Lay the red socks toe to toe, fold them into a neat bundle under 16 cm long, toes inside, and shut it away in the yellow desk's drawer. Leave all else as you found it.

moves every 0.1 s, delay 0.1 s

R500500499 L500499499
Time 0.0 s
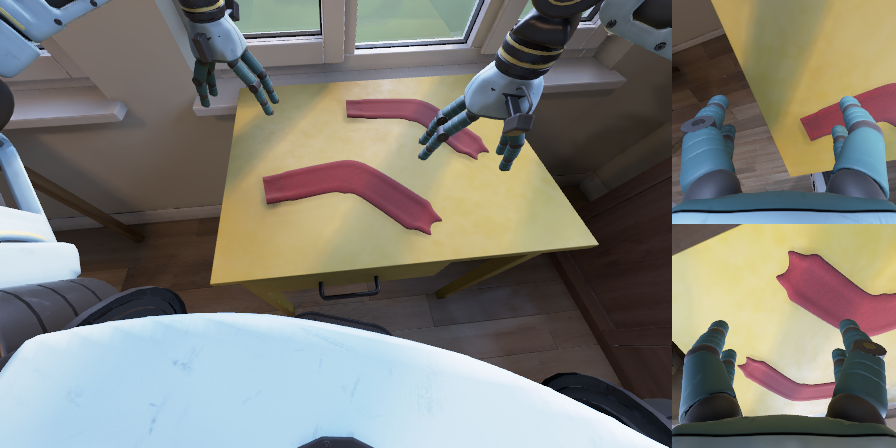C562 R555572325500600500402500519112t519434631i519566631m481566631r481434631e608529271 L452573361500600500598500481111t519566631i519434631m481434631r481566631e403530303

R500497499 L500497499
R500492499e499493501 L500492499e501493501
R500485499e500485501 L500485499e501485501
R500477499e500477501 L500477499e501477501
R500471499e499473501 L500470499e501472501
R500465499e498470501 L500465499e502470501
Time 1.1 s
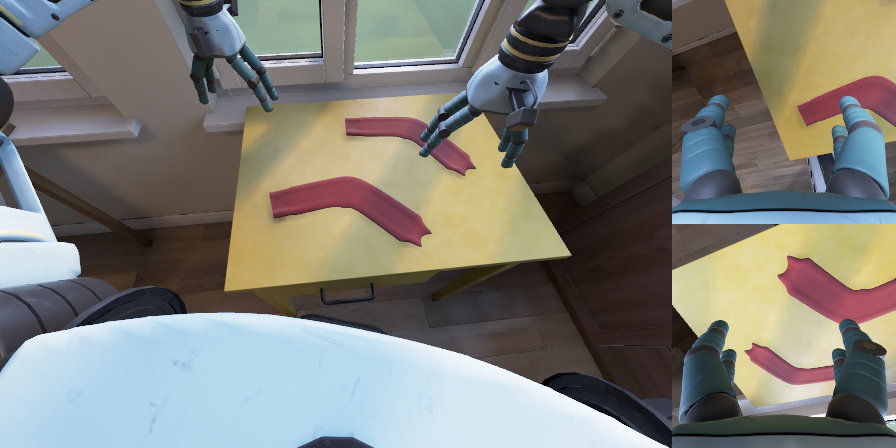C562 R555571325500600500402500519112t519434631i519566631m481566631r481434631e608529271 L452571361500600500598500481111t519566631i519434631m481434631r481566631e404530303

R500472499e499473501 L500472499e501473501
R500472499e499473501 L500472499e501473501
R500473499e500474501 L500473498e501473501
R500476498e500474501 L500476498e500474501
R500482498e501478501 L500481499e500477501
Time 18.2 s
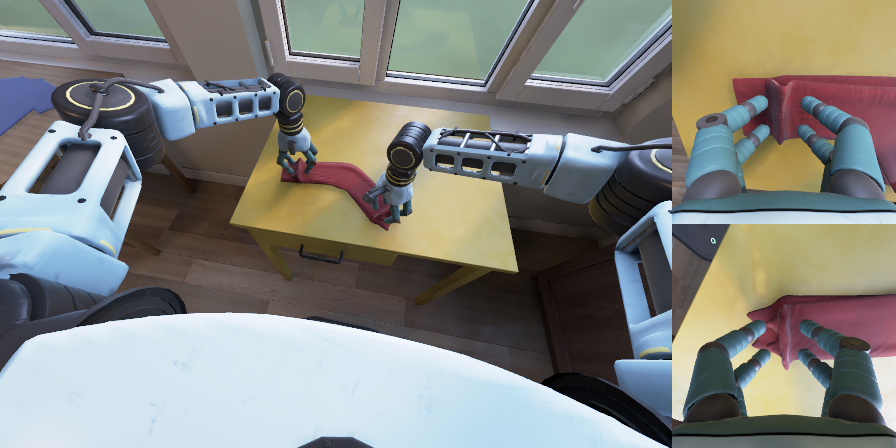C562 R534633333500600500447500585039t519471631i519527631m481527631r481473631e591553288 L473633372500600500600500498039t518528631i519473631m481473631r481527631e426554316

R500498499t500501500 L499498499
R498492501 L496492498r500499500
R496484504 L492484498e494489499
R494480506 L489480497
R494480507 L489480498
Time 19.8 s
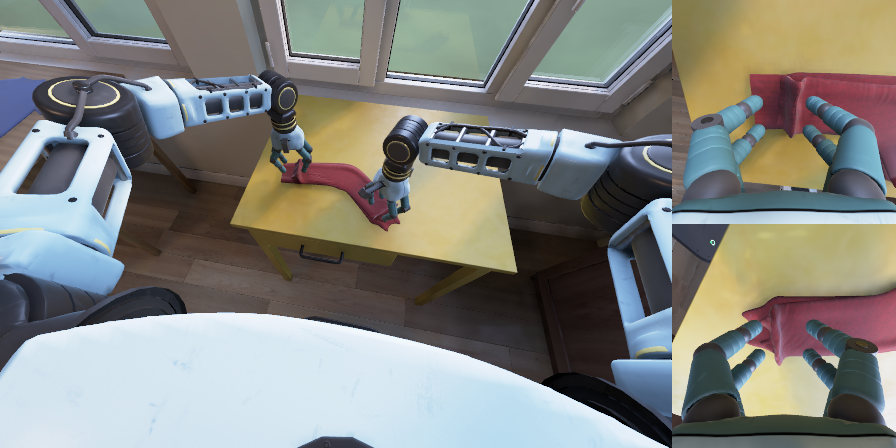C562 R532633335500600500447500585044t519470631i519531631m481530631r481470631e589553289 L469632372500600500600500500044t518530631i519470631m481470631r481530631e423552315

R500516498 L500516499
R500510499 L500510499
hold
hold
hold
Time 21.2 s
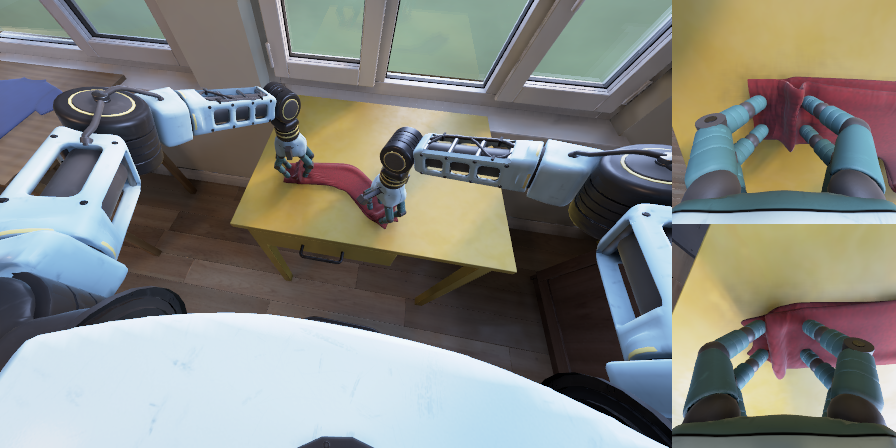C562 R532637335500600501447499585035t519475631i519526631m481526631r481474631e588556289 L470637372501600501600499501034t519525631i519474631m481474631r481526631e424556316

R498502502t500505500i500495500m500496500r500505500 L504502499t500496500i500505500m500505500r500496500
R498502502t500505500i500496500m500496500r500505500 L504502499t500496500i500505500m500505500r500496500
R498502502t500505500i500496500m500496501r500505500 L504502499t500496501i500505500m500505500r500496501
R498502502t500505500i500496500r500505500 L504502499t500496501i500505500m500505500r500496501
R498502503t500505500i500496501m500497501r500505500 L504502499t500496501i500505500m500505500r500497501
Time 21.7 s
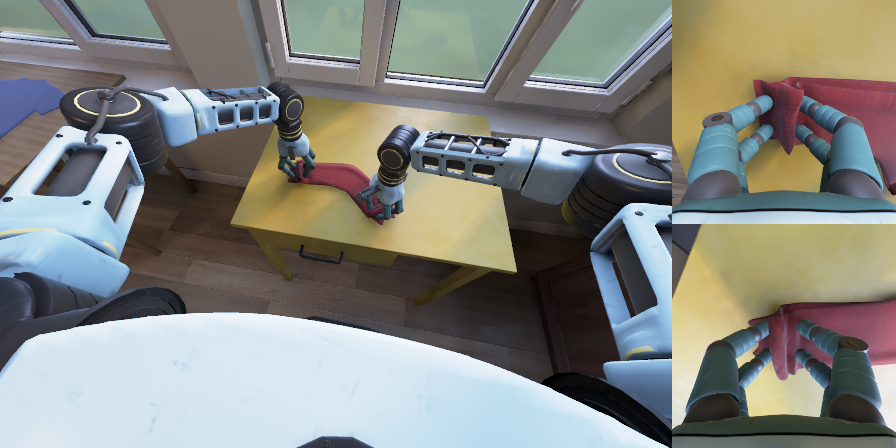C562 R531637337500600500447500585020t519483631i519520631m481520631r481481631e586557290 L472637372501600501600499501020t519518631i519482631m481481631r481519631e426556316

Rt500505500i500496500m500496500r500505500 L503502499t500495500i500505500m500505500r500496500
R498502503t500505500i500496500m500496500r500505500 L503503499t500494500i500505500m500506500r500496500
R498503503t500505500i500496500m500496500r500505500 L503503499t500494500i500505500m500506500r500496501
R498502503t500505500m500496501r500505500 L504503499t500495500i500506500m500506500r500496501
R499502502t500505500i500497501m500497501r500505500 L503503499t500494500i500506500m500506500r500496501
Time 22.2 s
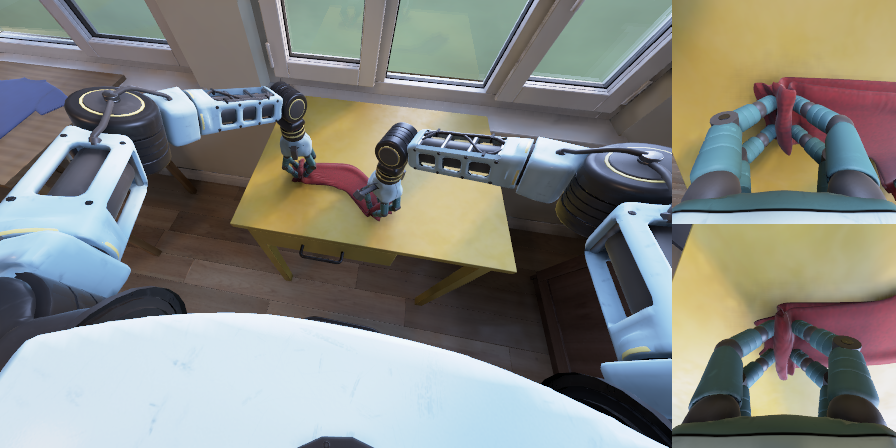C562 R530637339500600500447500585009t519489631i519514630m481514630r481486631e585557291 L474637373501600501600499501008t519511631i519487632m481487632r481513631e427556317

R499502502t500506500i500497501m500497501r500505500 L502503499t500494499i500507499m500506499r500495500
Rt500506500i500496501m500496501r500505500 L502503499t500494499i500508499m500507499r500495500
Rt500507499i500496500m500495500r500506500 Lt500499499i500503499m500508499r500494500
R500503500t500502499i500495500m500495500r500506500 Lm500503499r500494499
Ri500496499m500494499r500507499 Lt500497499i500507498m500506498r500496499
R498500503500499500500t500505498i500497499m500497499r500505498 L500503499499500499500t500487494i500521490m500520490r500482491
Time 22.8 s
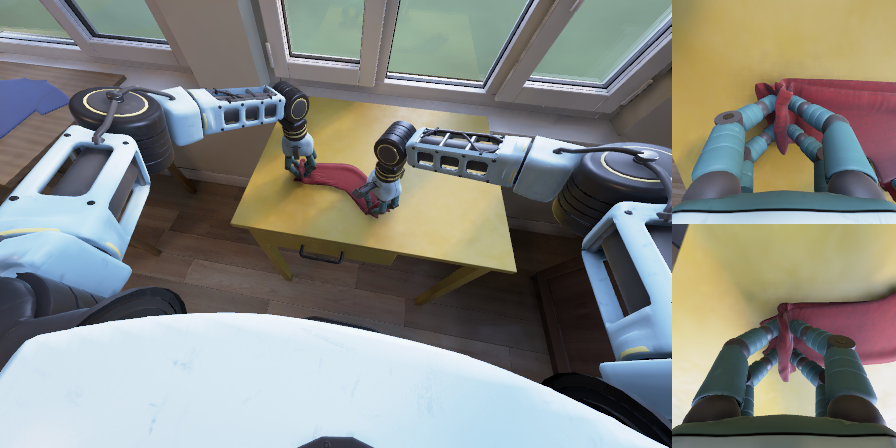C562 R530637339500600500447500585003t519493633i519512632m481510632r481490632e584557291 L475637373501600501600499501005t519509632i519488633m481489633r481510632e428556317

R495494508500497500500t500516493i500483492m500483491r500519490 L499503499500500497500t500478489i500533480m500533480r500470481
R490485516500493500500t500524487i500471483m500470482r500531480 L499502499500500493500t500474484i500539472m500539472r500464473
R486476522500490500500t500528482i500463474m500464474r500537472 L498500499500500490500r500464474
R484470526500488500500 L498499499500500487500m500537473
R484468527500488500500 L498498499500500486500i500538473
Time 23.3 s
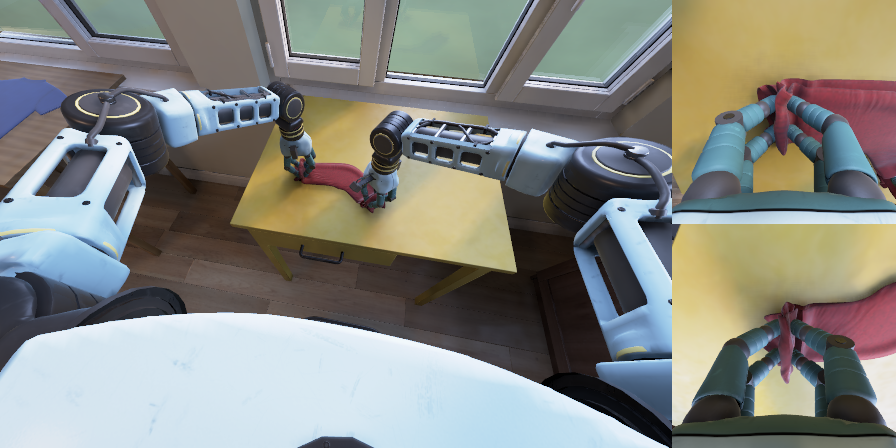C562 R527633344500600500442500581001t519494632i519511632m481509631r481492632e580556292 L474637372507600500600493501002t519507631i519490632m481491632r481508632e425557316

R483469528501487500500i500464475 L499497499501500485500
R481470528501486500500 L499497498501500485500e482504494
R478477527504485500500e459493507 L499497498500500485500
R475486525506484500500 L499496499500500485500
R472498521510483501500 L499496499500500487500
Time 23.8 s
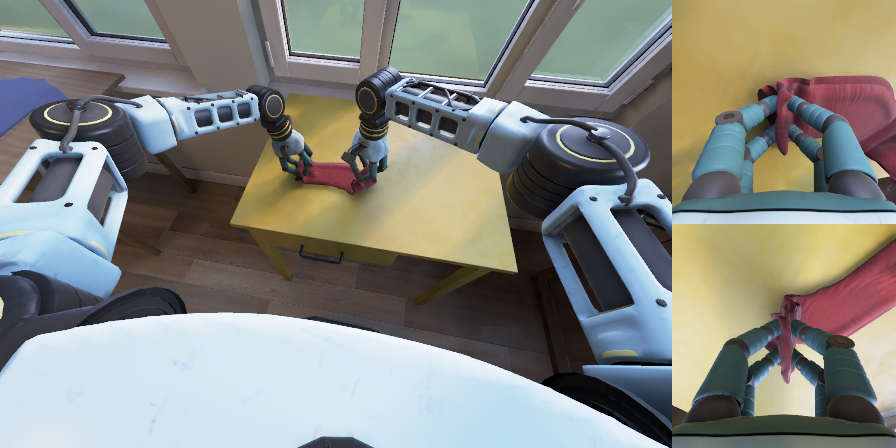C562 R519620356500600500427500568001t519494632i519511631m481509631r481492632e566552295 L474635372527596501596473501001t519508631i519490632m481491631r481509632e417558312

R471511516512484502500 L499497499500500490500
R471520512513485503500r500536473 L500498499500500493500m500536474
R472524510514485503500
R473525509514486504500
R474524508513487504500
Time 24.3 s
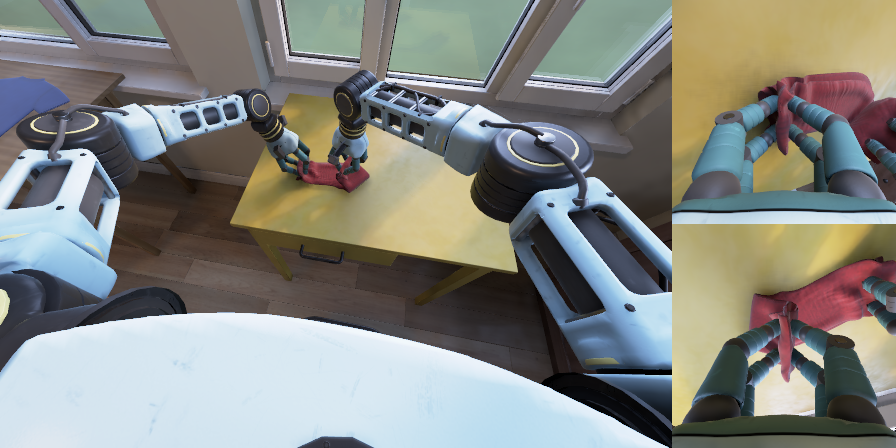C562 R507624364496599515413489549001t520494632i519511631m481509631r481492632e556555295 L474634372541591500591459501001t519508631i519490632m481491631r481509632e413560310

R478521507511489504500
R483516505508491504500
R489511503506494503500
hold
hold
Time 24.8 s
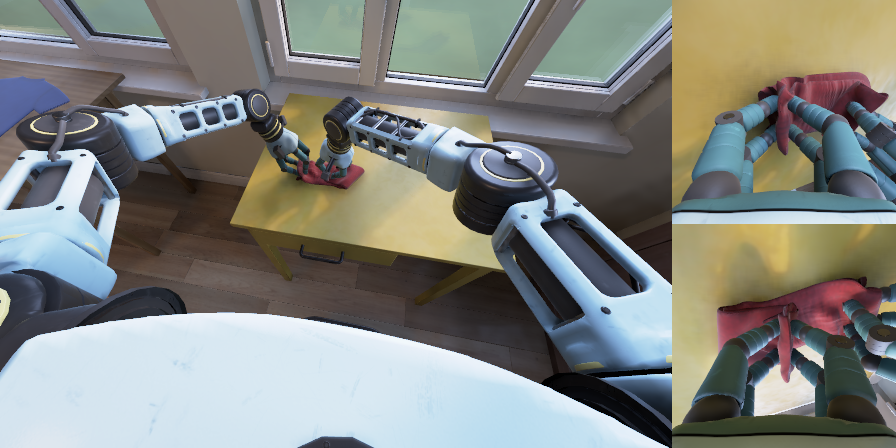C562 R498632368487595528408478533001t520494632i519511631m481509631r481492632e552561294 L474635372541591500591459501001t519508631i519490632m481491631r481509632e413560310

hold
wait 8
Rt499520487i500470481m500471481r500529480
Rt499503495i500489493m500490493r500510493
Rt499488499i500506499m500508499r500491499
Rt499485500i500511500m500512500r500487500
